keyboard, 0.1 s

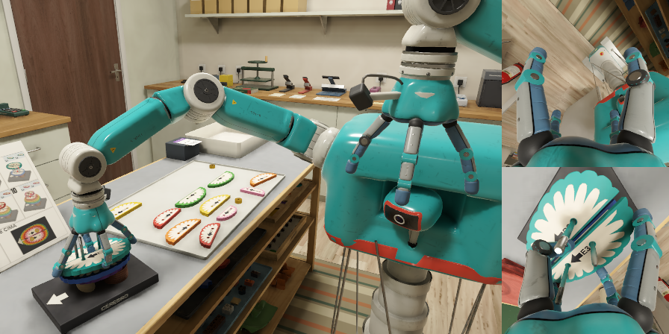R -323 447 653, 0 100 0, 73 1 -68, 49, tips 0 -29 122, 82 0 119, 0 33 122, -84 0 118. L 208 172 439, 0 100 0, -89 0 45, 126, tips 0 73 123, 73 0 123, 0 -73 123, -73 0 123. Base. Camera 550, 0 35 94, 100 -1 0

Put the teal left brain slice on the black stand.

R> x12 thumb 0 -10 3 index 0 0 -1 middle 0 16 4
